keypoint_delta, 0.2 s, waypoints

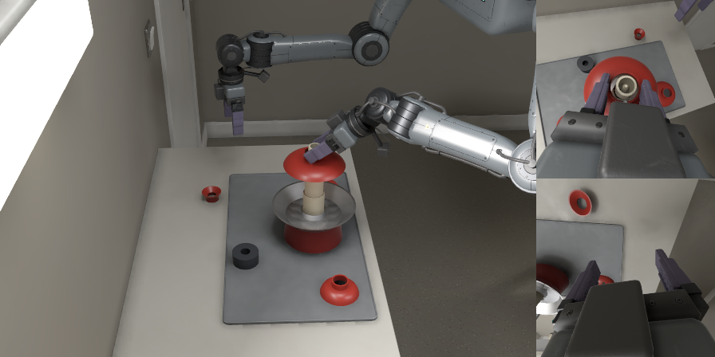R -109 877 1568, 0 100 0, -27 0 96, 94. L 97 794 1277, -67 68 29, 39 0 92, 51. Base. Camera 1918, -1 56 83, 100 2 0

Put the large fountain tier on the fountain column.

R500500500 L500536500497501491504501508 B500500500
